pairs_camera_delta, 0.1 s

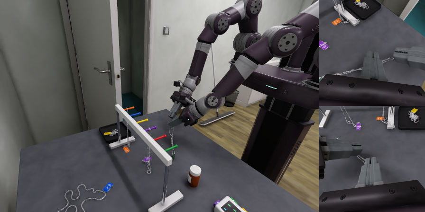R 62 47 795, -51 84 -21, -76 -33 56, 2. L 56 83 742, -72 47 52, 35 -40 85, 2. Base. Camera 1292, 6 -89 -44

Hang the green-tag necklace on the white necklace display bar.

R: position x=+0 y=-42 z=-26 rotation rx=+0.1 ry=-1.8 rz=-0.9 grip=+1 | L: position x=+5 y=-42 z=-26 rotation rx=-0.2 ry=+3.2 rz=+1.5 grip=+1 | base forward=+0 left=+0 turn_left=+0.0
